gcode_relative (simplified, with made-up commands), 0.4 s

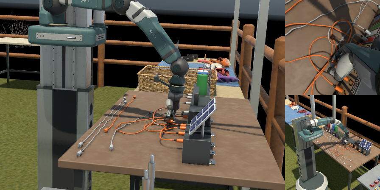R 245 547 34, 58 -12 -80, -80 6 -59, 0, tips 17 37 105, 18 58 107, 6 44 63. Base. Camera 1893 642 498, -97 -12 -21, -13 99 4

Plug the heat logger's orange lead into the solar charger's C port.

G91 G1 X-19.0 Y33.2 Z-8.4 A-0.1 B-0.1 C2.6 S0.0
